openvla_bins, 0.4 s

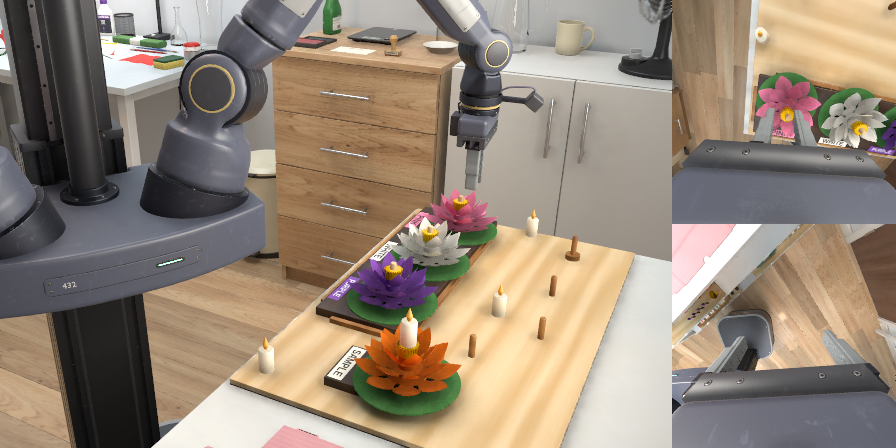R -523 55 602, 0 91 42, -87 20 -44, 110. L 238 -78 1286, 0 91 42, -37 39 -84, 27. Base. Camera 585, 0 -91 -42

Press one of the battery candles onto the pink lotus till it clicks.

129 128 128 128 128 128 255 196 139 136 128 128 128 72 128 128 128
